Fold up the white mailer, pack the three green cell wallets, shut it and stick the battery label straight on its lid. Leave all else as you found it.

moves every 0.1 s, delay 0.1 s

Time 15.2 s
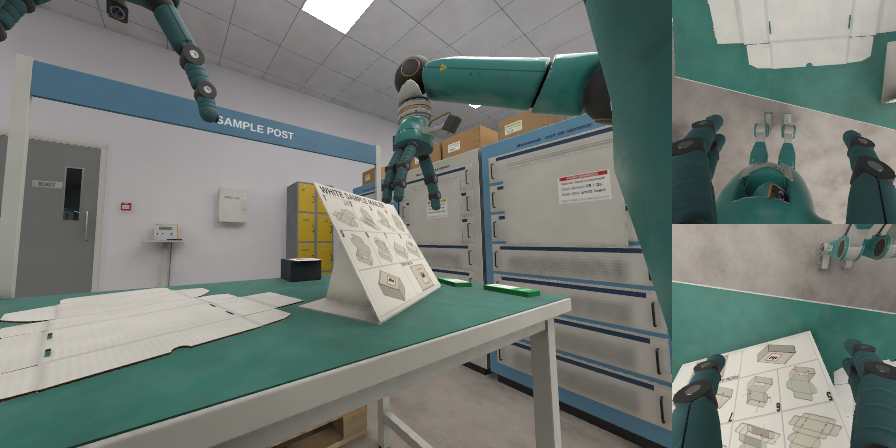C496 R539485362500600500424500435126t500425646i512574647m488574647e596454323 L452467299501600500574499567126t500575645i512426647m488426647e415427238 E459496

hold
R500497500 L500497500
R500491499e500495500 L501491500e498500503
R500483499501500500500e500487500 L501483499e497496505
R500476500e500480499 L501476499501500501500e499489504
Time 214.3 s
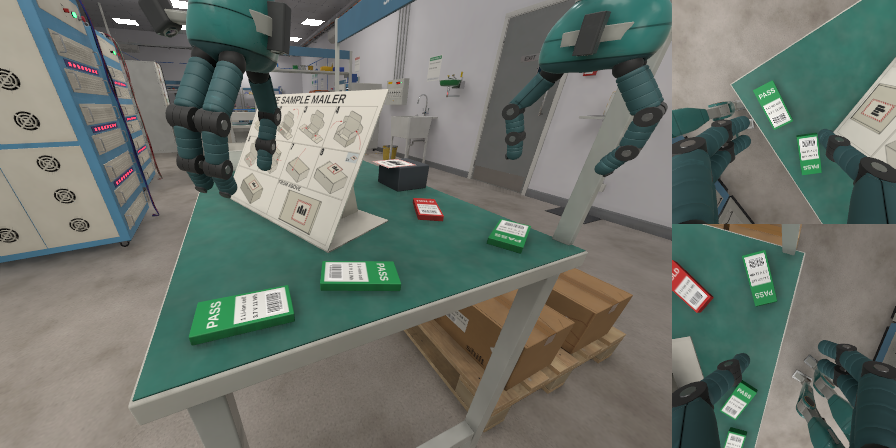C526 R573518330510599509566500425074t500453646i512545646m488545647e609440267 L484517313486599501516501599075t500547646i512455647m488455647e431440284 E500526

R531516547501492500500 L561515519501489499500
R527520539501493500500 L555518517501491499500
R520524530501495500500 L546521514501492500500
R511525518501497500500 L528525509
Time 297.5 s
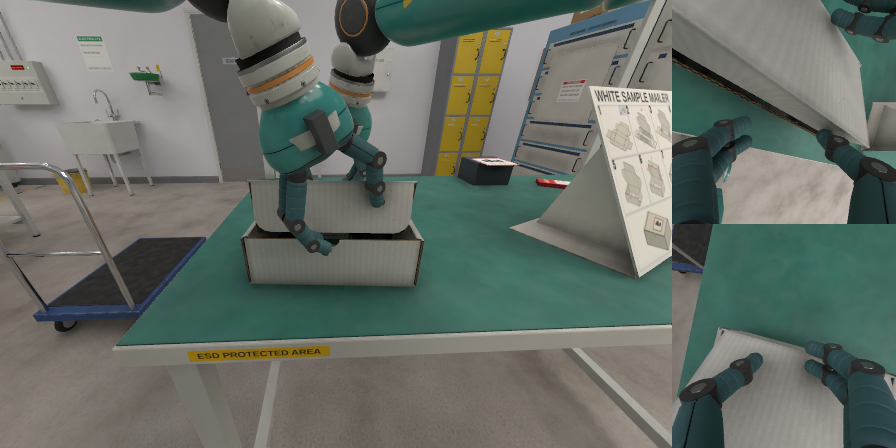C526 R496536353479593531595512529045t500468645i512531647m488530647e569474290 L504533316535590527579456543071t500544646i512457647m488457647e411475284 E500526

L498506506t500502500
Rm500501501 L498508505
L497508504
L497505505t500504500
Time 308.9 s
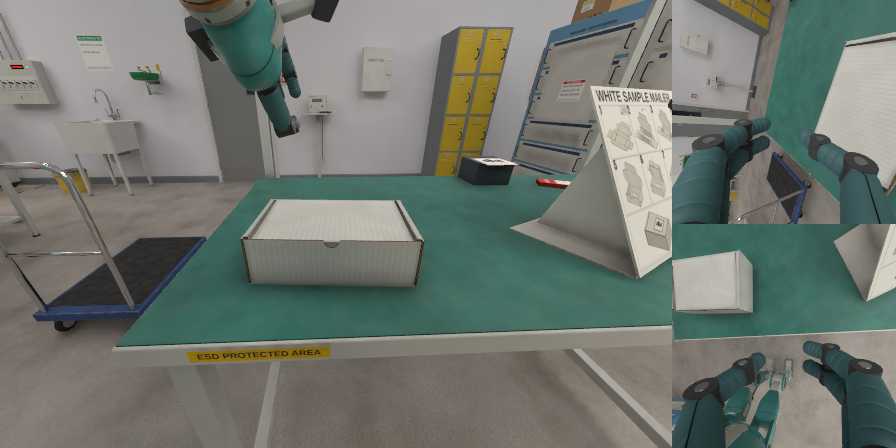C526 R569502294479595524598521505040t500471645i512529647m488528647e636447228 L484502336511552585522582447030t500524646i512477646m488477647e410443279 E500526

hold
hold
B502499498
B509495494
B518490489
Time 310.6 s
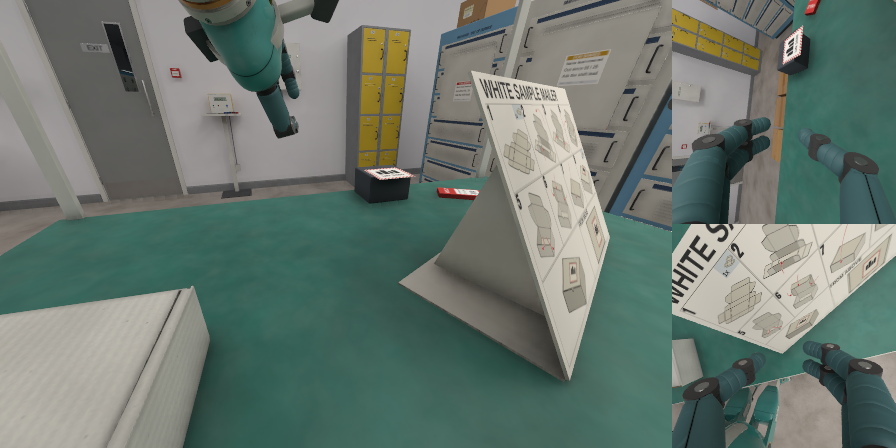C526 R569502294479595523598521505040t500471645i512529647m488528647e636447228 L484502336511552585522582447030t500524646i512477646m488477647e410443279 E500526

B542476473
B536480477
B528485482
B519490487
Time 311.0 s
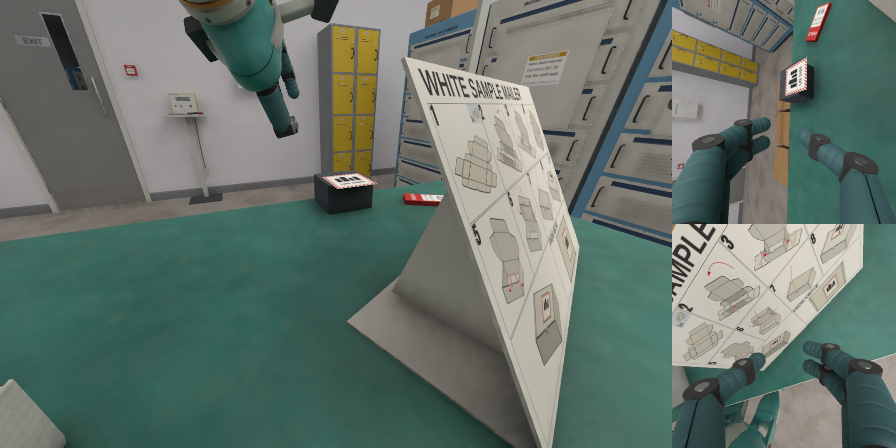C526 R569502294479595523598521505040t500471645i512529647m488528647e636447228 L484502336511552585522582447030t500524646i512477646m488477647e410443279 E500526

B510495493
hold
hold
hold
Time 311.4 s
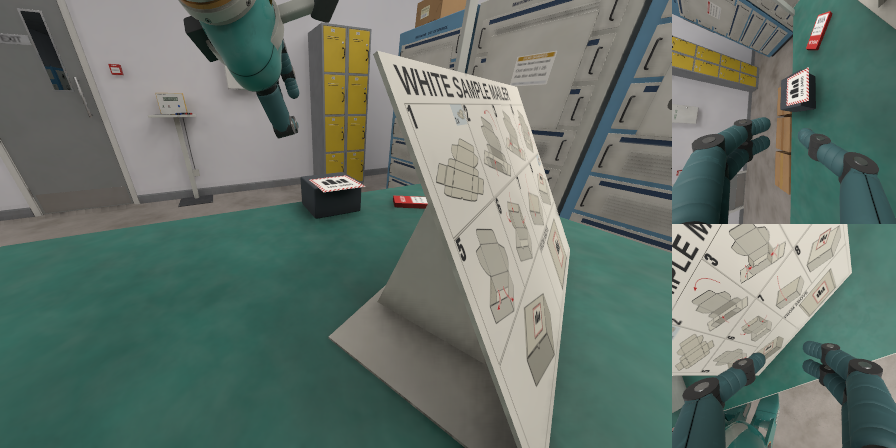C526 R569502294479595523598521505040t500471645i512529647m488528647e636447229 L484502336511552585522582447030t500524646i512477646m488477647e410443279 E500526

hold
hold
hold
hold
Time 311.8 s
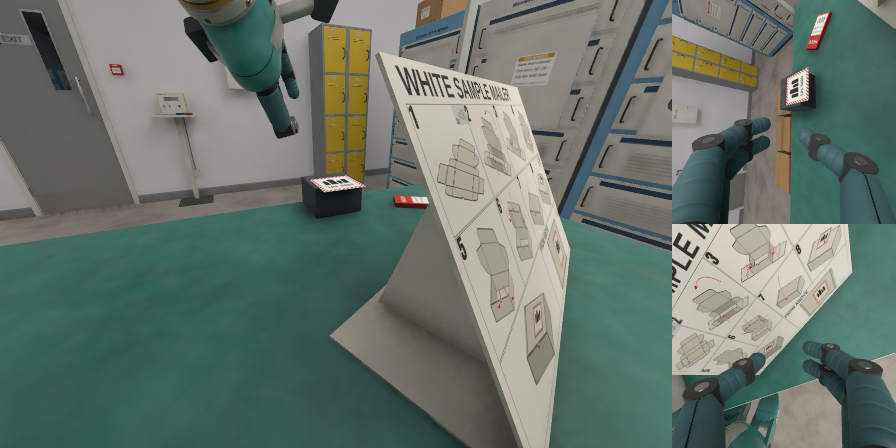C526 R569502294479595523598521505040t500471645i512529647m488528647e636447228 L484502336511552585522582447030t500524646i512477646m488477647e410443279 E500526

L505505507
L511512516
L518519524499499500500
L522523530e528517515
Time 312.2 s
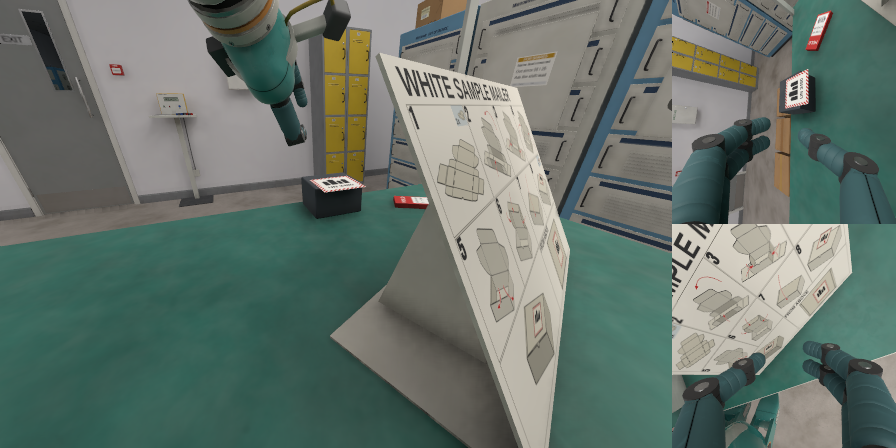C526 R569502294479595523598521505040t500471645i512529647m488528647e636447229 L489507343510552585523582447030t500524646i512477646m488477647e415447283 E500526

L525527534e532520515
L526529536499500500500e533524513
L523532531e531527511
L518535524e526528508
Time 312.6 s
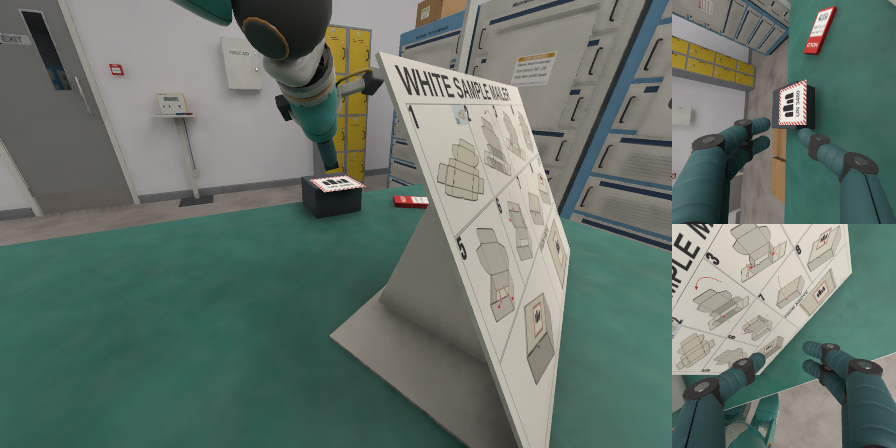C526 R569502294479595524598521505040t500471645i512529647m488528647e636447228 L499519357510553584523581446030t500524646i512477646m488477647e429457288 E500526

L510534513500500500500e517526505
L504526505e509520502
L501516501e504512501
L500506500
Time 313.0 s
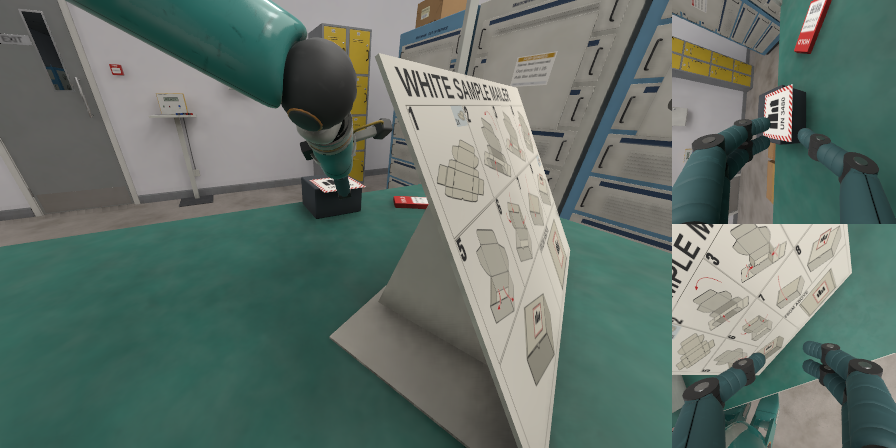C526 R569502294479595523598521505040t500471645i512529647m488528647e636447229 L502531361509553584523581446030t500524646i512477646m488477647e434466290 E500526

hold
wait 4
L499499500
hold
hold
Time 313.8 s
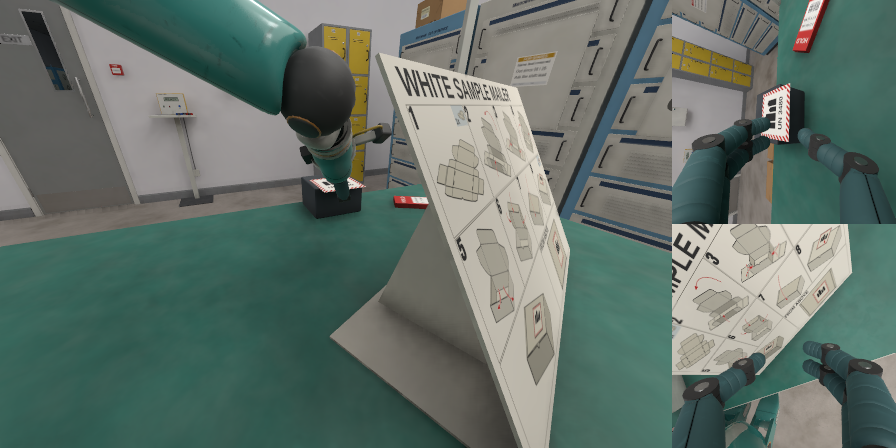C526 R569502294479595523598521505040t500471645i512529647m488528647e636447229 L502531361510553584523581446030t500524646i512477646m488477647e434466290 E500526

hold
L497512507500499500500
L494522513
L492525517
L491517519500500499500e502512500
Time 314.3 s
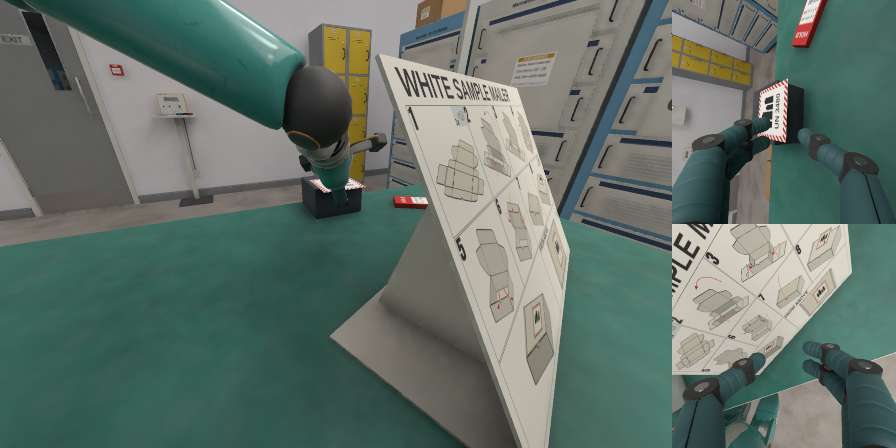C526 R569502294479595523598521504040t500471645i512529647m488528647e636447229 L500537364509554584523581446030t500524646i512477646m488477647e434471290 E500526

L492511516e502506500
L495504512
L497501507
hold
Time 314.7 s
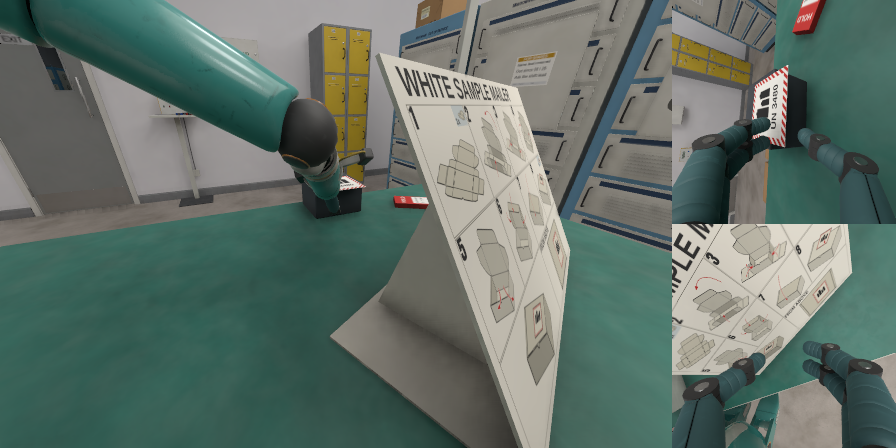C526 R569502294479595523598521505040t500471645i512529647m488528647e636447229 L497540371509553584524581446030t500524646i512477646m488477647e435473290 E500526

hold
hold
L500500502t500495500i500504500m500505500
L500500504
Lt500495500i500504500m500505500
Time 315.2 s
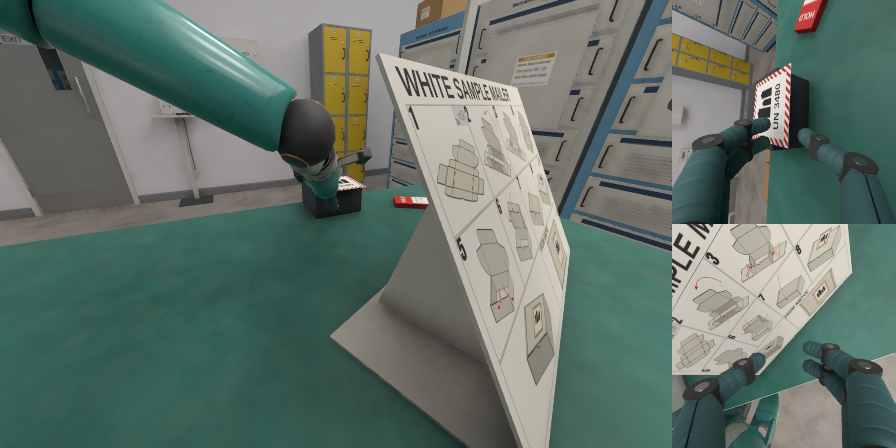C526 R569502294479595523598521505040t500471645i512529647m488528647e636447229 L497540372509553584524581446026t500522646i512479646m488479647e435473290 E500526

Lt500495500i500504500m500505500
Lt500495500i500504500m500505500
Lt500495500i500504500m500505500
Lt500495500i500504500m500505500
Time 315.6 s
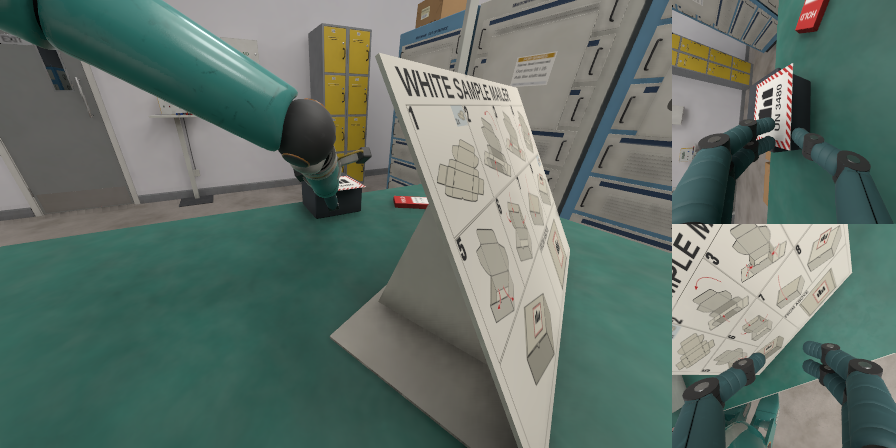C526 R569502294479595523598521505040t500471645i512529647m488528647e636447229 L497540372509553584524581446015t500516645i512484646m488485647e435473290 E500526

Lt500495500i500504500m500505500
Lt500495500i500504500m500505500
Lt500495500i500504500m500505500
Lt500499500i500504500m500501500
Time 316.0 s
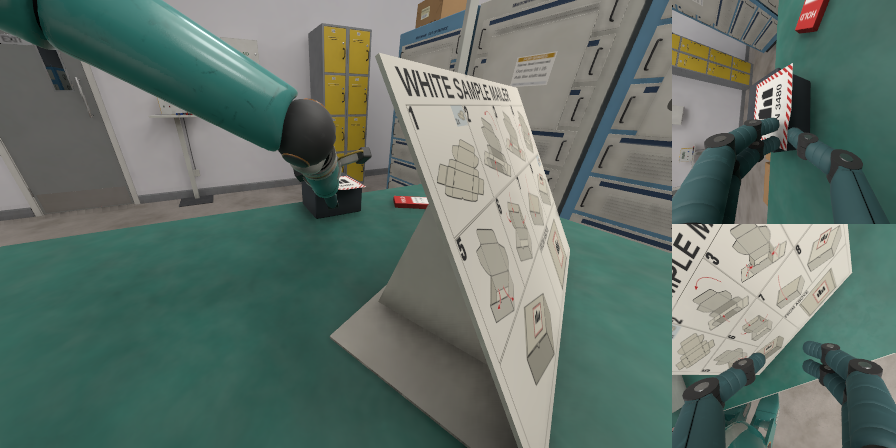C526 R569502294479595523598521505040t500471645i512529647m488528647e636447229 L497540372509553584524581446005t500511646i512488646m488489647e435473290 E500526

Li500504500m500500499
Li500504500
Li500504500
L500499500t500498499i500499500m500501499
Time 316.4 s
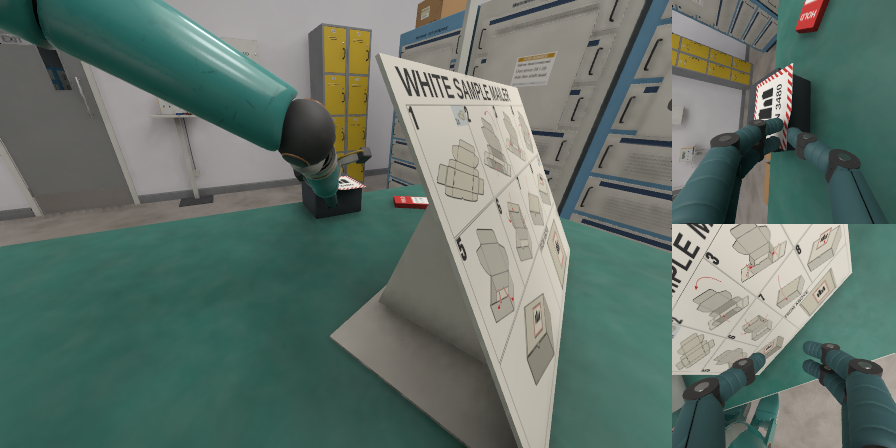C526 R569502294479595523598521505040t500471645i512529647m488528647e636447229 L497540372509553584524581446003t500510646i512492646m488489647e435473290 E500526

L500497500t500494498i500502499m500505499
L500496501t500490496i500504498m500508498
L499495501t500489495i500507497m500509497
L499495502t500491496
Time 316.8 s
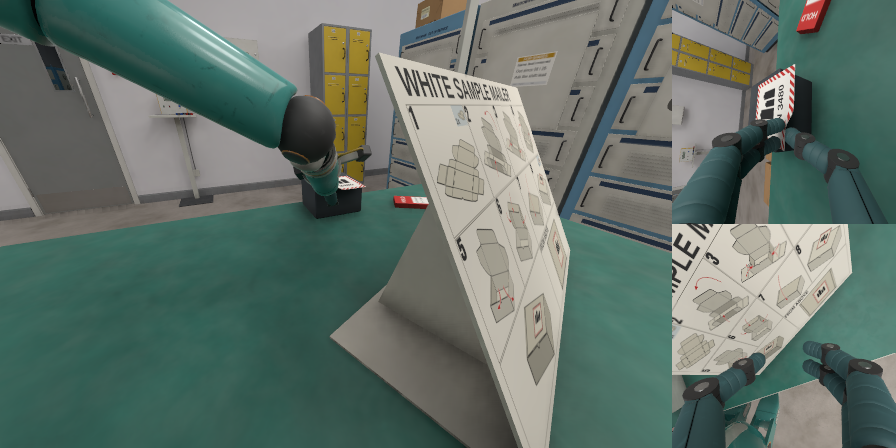C526 R569502294479595523598521505040t500471645i512529647m488528647e636447229 L497539372509553584524581446000t500507645i512493646m488490647e435473290 E500526

L499495502t500491496i500508497m500508497
L498494503i500509496
L498493503
L498494504
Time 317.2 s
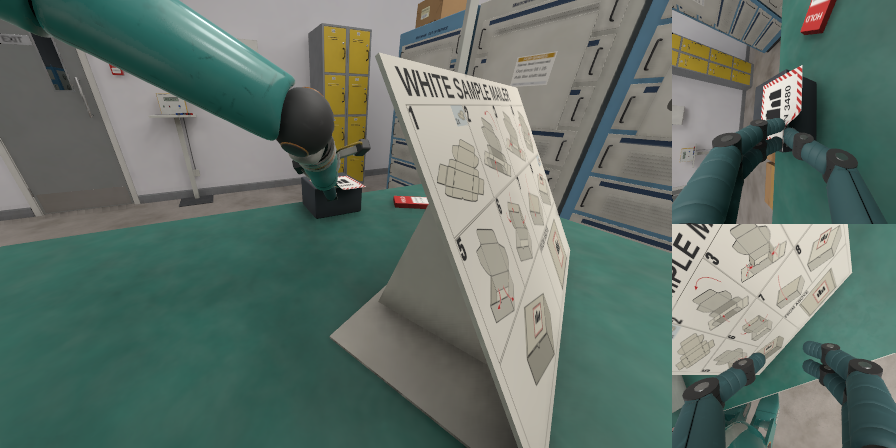C526 R569502294479595523598521505040t500471645i512529647m488528647e636447229 L496537373509553584524581446000t500506645i512493646m488493646e434471290 E500526

L498494505t500491496m500505498
L497493505i500510496m500504498
L497489505
L497484504
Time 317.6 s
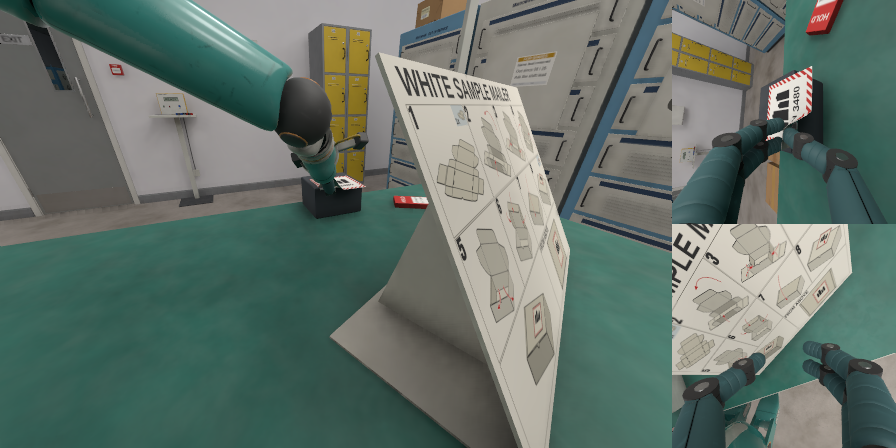C526 R569502294479595523598521505040t500471645i512529647m488528647e636447228 L495535375509554584524580446000t500507645i512492647m488494646e434470290 E500526

L497476503e498482500
L498469501t500485493i500504499m500502500
L499461500t500483492i500501500
L501455498501500500500t500481491
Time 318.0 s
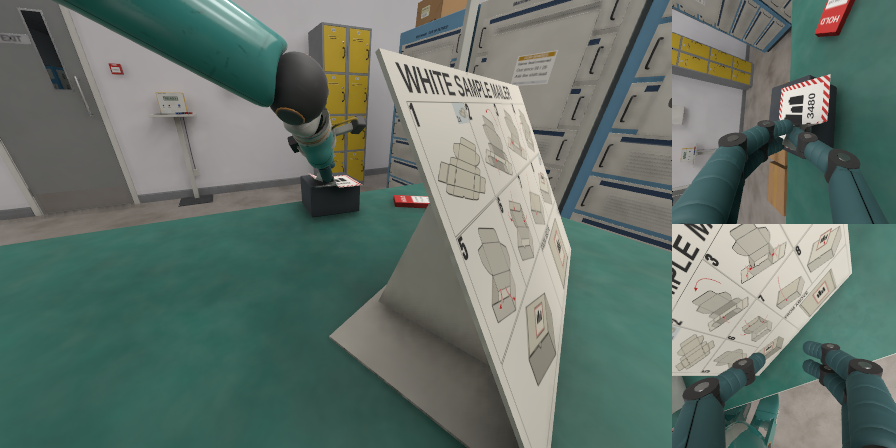C526 R569502294479595523598521505040t500471645i512529647m488528647e636447228 L494526377509554584524580445000t500512647i512501643m488494646e433462289 E500526

L501461497t500488495i500503499m500506498e498476497
L500476501t500490495m500507497e500482498
L500487503
hold
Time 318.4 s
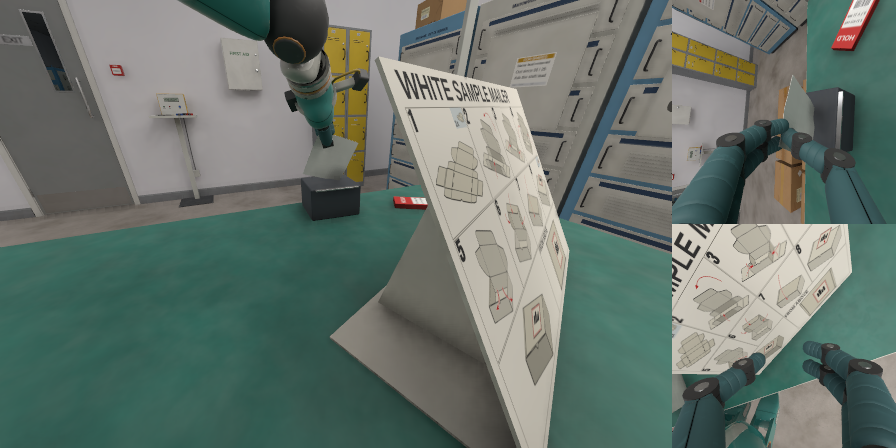C526 R569502294479595523598521505040t500471645i512529647m488528647e636447229 L495512377509553584524581446000t500505645i512497645m488493647e432455288 E500526

L500498500i500506497
hold
L500498500
L500491499
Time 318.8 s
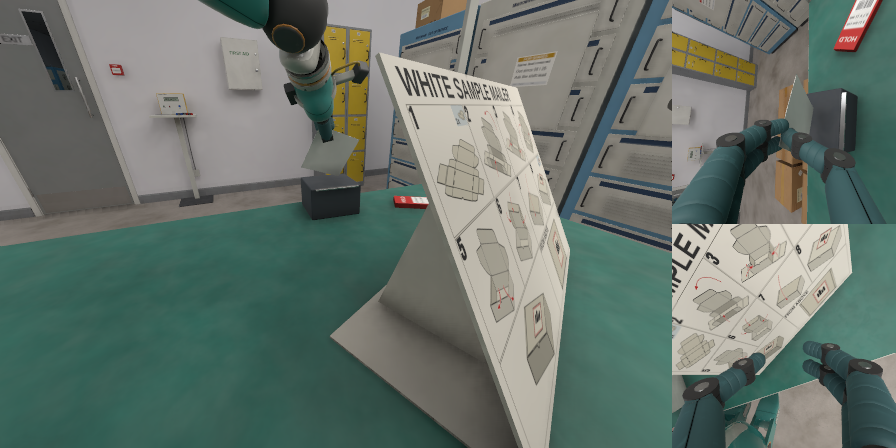C526 R569502294479595523598521505040t500471645i512529647m488528647e636447229 L495511377509554584524581446000t500505645i512497645m488493646e432454288 E500526

L499484495
L497484483
L494488470e484484494
L493491463e481483492
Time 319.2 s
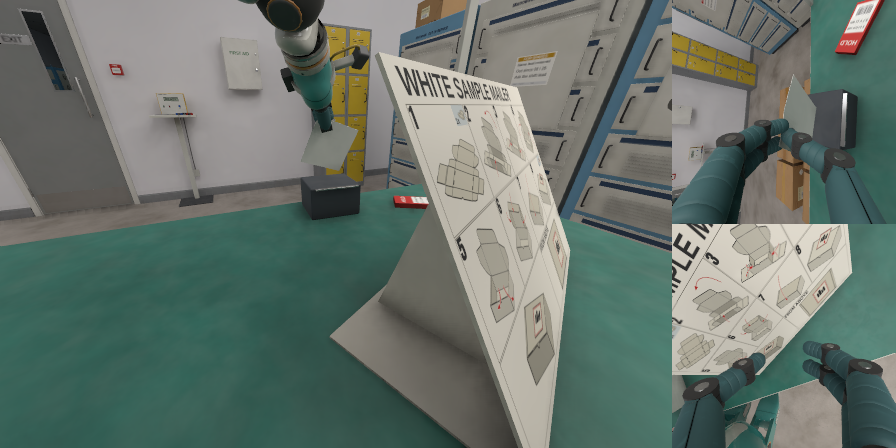C526 R569502294479595523598521505040t500471645i512529647m488528647e636447229 L494505372509554584524580446000t500505645i512497645m488493646e427449286 E500526

L493494462
L494495468
L495497476
L498498487
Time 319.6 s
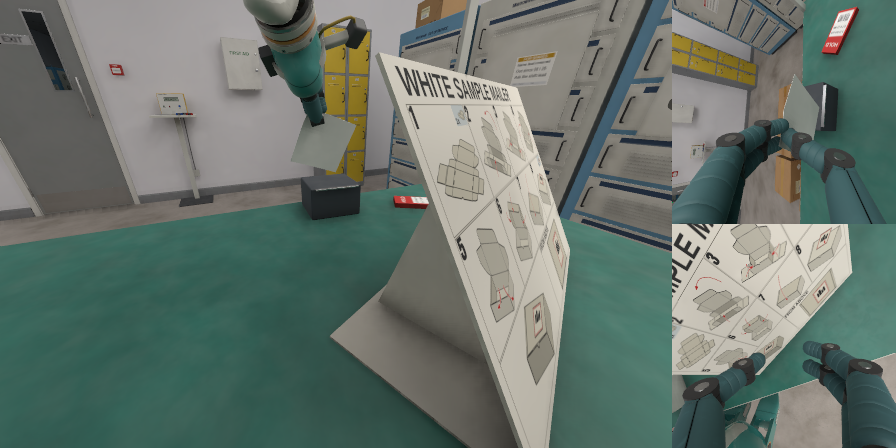C526 R569502294479595523598521505040t500471645i512529647m488528647e636447229 L491503357509553584524581446000t500505645i512497645m488493646e420445284 E500526

hold
hold
hold
L500500500
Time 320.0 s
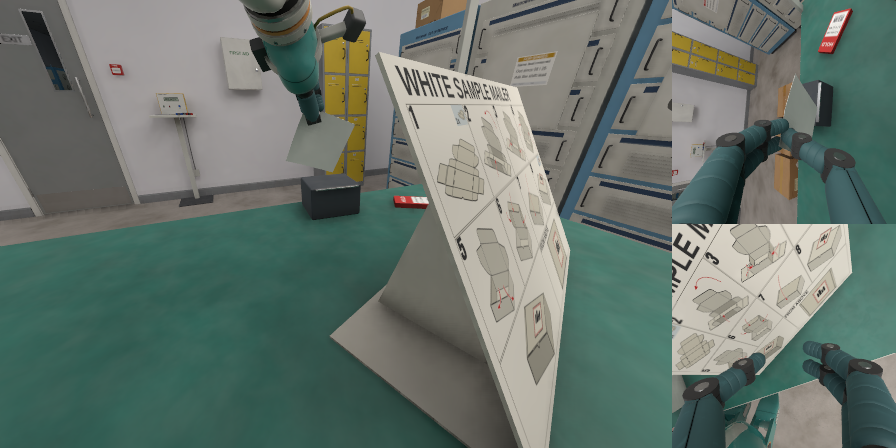C526 R569502294479595523598521504040t500471645i512529647m488528647e636447229 L491502355509554584524581446000t500505645i512497645m488493646e420445284 E500526

hold
B495502503
B486506507
B477511513
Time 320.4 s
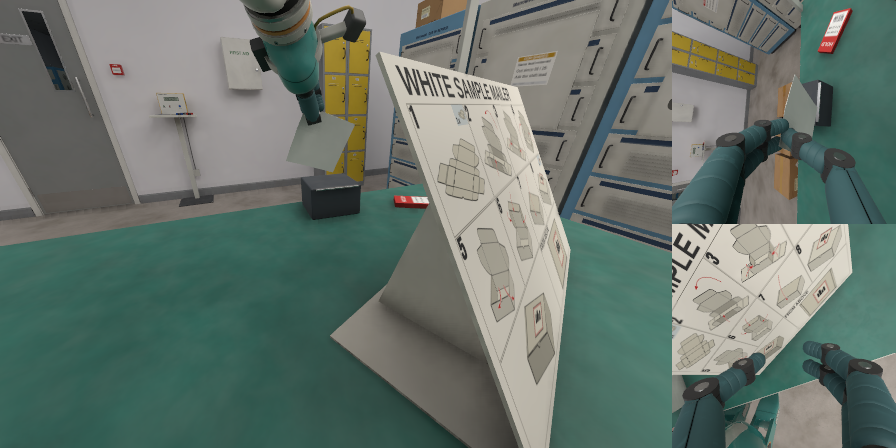C526 R569502294479595523598521504040t500471645i512529647m488528647e635447227 L491503355509554584524580446000t500505645i512497645m488493646e419445281 E500526

L498498496501500500500 B468515518
B459519522
B452522526
B447524530
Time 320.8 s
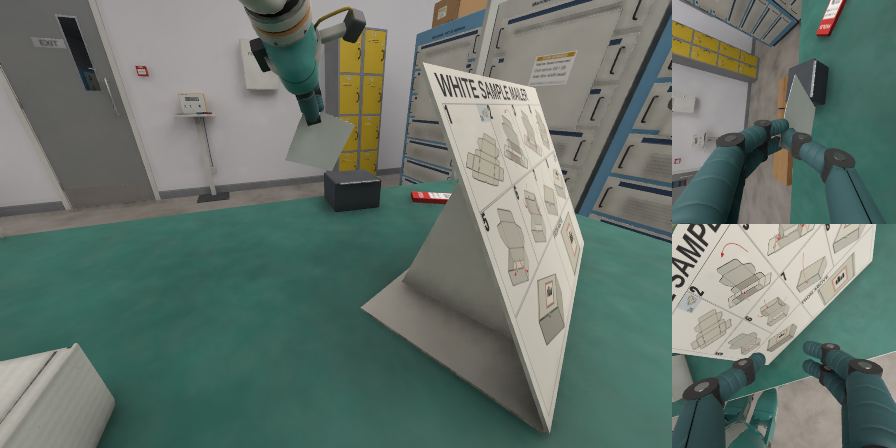C526 R569502294479595523598521505040t500471645i512529647m488528647e634447227 L491503355509554584524581446000t500505645i512497645m488493646e418445280 E500526

B442526532
B439527533
B438527534
B438527535
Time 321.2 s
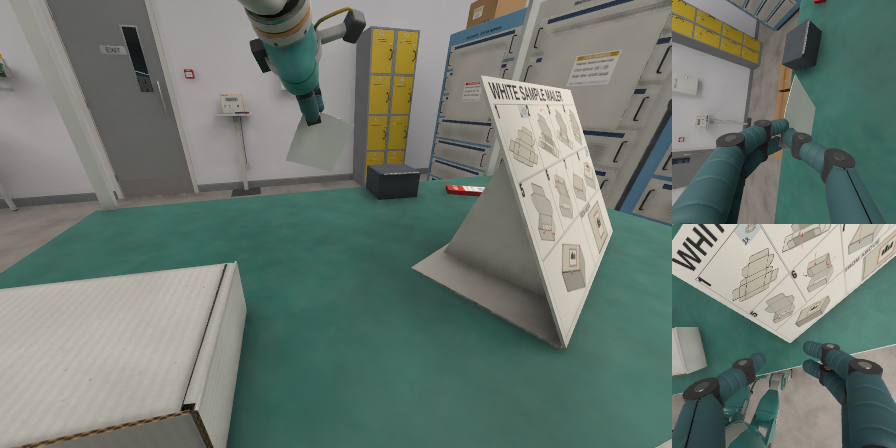C526 R569502294479595523598521505040t500471645i512529647m488528647e634447227 L491503355509553584524581446000t500505645i512497645m488493646e417445279 E500526

B440527534
B443526532
B448524529
B453521526
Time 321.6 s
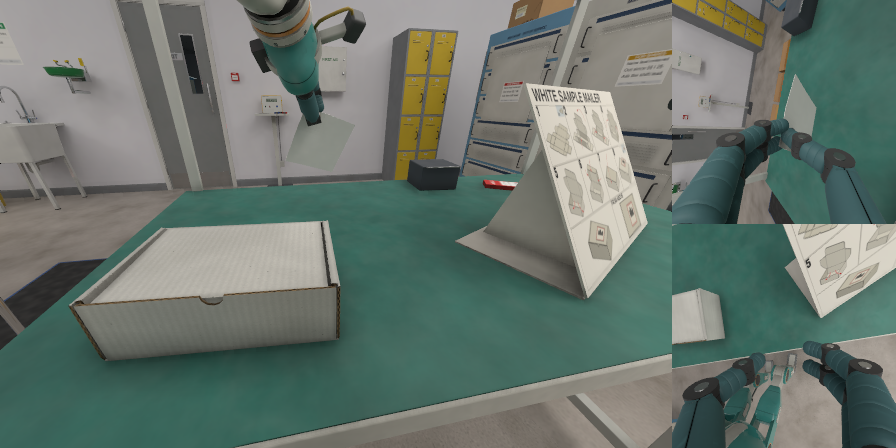C526 R569502294479595523598521505040t500471645i512529647m488528647e635447228 L491503355509553584524581446000t500505645i512497645m488493646e418445280 E500526

B461518522
B469514517
B478510512
B487506507
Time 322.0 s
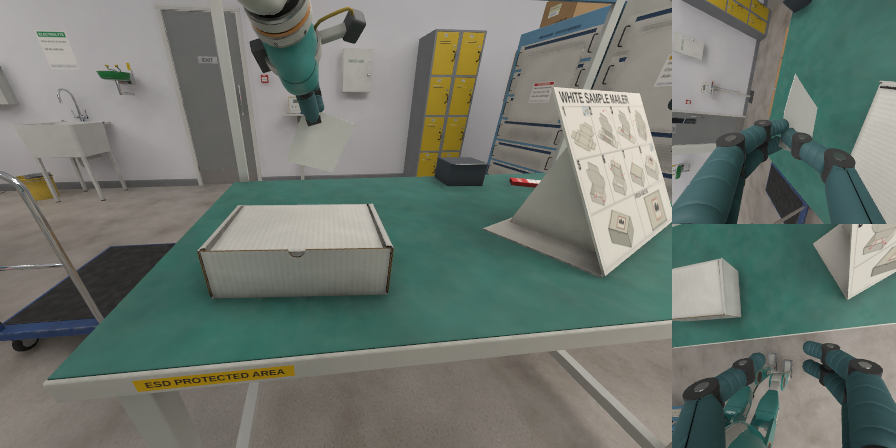C525 R569502294479595524598520505040t500471645i512529647m488528647e636447229 L491502355509553584524581446000t500505645i512497645m488493646e419445283 E500526

hold
hold
Lt500491496i500507497m500508497
hold
